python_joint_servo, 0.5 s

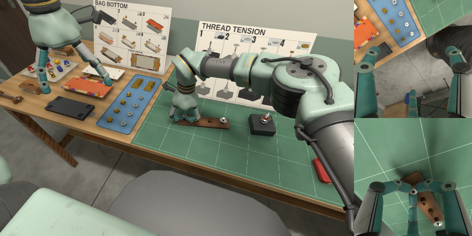R joints 93 -12 -110 62 -102 87 -86, 509 135 822, 0 0 -100, 67 -74 0, 11, tips 0 -13 131, 12 7 132, -12 6 132. L joints 126 71 -97 116 -121 139 -95, 360 379 1070, 0 0 -100, 0 -100 0, 142, tips 0 82 147, 71 -41 147, -71 -41 147. Torso joints 302. Base. Camera 98 28 1332, 60 20 -77, 32 -95 0
right.servo_j([1.624, -0.213, -1.926, 1.076, -1.787, 1.513, -1.502])
right.gripper.move(0.011)
right.move_thumb(0.000, -0.013, 0.131)
right.move_index(0.012, 0.007, 0.132)
right.move_middle(-0.012, 0.006, 0.132)
left.servo_j([2.192, 1.237, -1.691, 2.028, -2.104, 2.429, -1.657])
left.gripper.move(0.142)
left.move_thumb(0.000, 0.082, 0.147)
left.move_index(0.071, -0.041, 0.147)
left.move_middle(-0.071, -0.041, 0.147)
torso.move(0.302)
base.move(0.000, 0.000, 0.000)

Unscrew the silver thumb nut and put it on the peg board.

right.servo_j([1.654, -0.205, -1.916, 1.092, -1.775, 1.532, -1.507])
right.gripper.move(0.017)
right.move_thumb(0.000, -0.017, 0.131)
right.move_index(0.015, 0.009, 0.132)
right.move_middle(-0.014, 0.008, 0.132)
